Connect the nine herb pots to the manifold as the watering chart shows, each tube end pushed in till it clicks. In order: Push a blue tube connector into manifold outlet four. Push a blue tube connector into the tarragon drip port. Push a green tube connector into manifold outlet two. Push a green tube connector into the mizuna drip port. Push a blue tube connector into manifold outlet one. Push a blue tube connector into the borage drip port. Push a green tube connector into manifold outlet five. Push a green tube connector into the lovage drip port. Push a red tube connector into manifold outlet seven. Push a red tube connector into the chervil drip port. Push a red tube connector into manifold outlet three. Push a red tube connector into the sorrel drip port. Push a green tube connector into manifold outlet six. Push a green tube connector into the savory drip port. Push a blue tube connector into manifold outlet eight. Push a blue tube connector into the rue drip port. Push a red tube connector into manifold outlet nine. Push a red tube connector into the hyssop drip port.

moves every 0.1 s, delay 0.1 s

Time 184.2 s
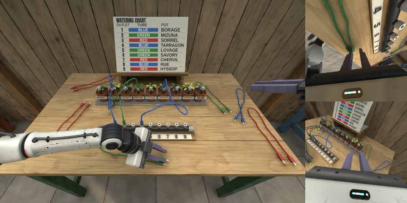C545 R591573346455556570584499554024e635528226 L510637307562579501522482596026e398571285 E500545

L498515497482500506500
L498513497489500504500
L498512497496500503474
hold
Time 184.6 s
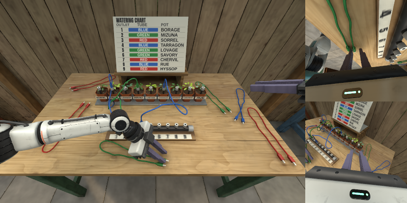C545 R591573346455556570584500554024e635528226 L510638307559580486522501597026e402571288 E500545

L498511497501500502500
hold
hold
hold
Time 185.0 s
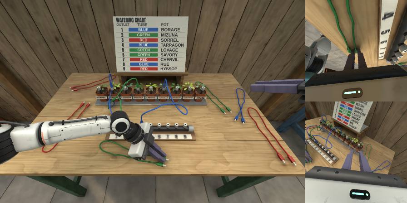C545 R591573346455556570584500554024e635528226 L510640306558581487522500597012e402571288 E500545

L500500500500500500500
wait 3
L500500500500500500515
L500500500500500500505
hold
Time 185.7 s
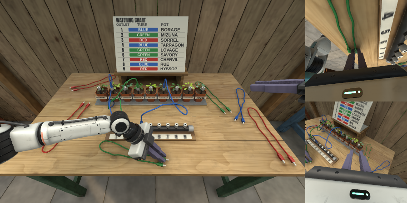C545 R591573346455556570584500554024e635528226 L510640306558581487522500597012e402571288 E500545

hold
hold
hold
L500500500500500500483
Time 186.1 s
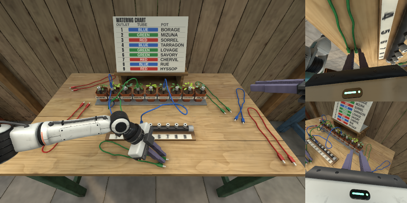C545 R591573346455556570584500554024e635528226 L510640306558581487522500597017e402571288 E500545

hold
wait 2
L500500501500500500504
hold
L501502500
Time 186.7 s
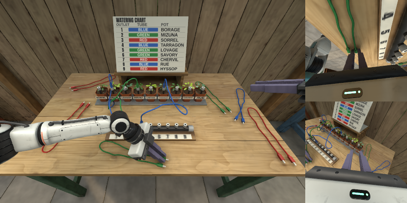C545 R591573346455556570584500554024e635528226 L510640306558581487522500597017e402571288 E500545

L501505499
L500507499500500501500
L500505500
hold
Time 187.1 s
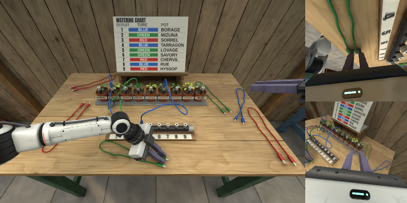C545 R591573346455556570584500554024e635528226 L510641306557581487522500597017e403572288 E500545

L500505500500500501483
hold
hold
hold
hold
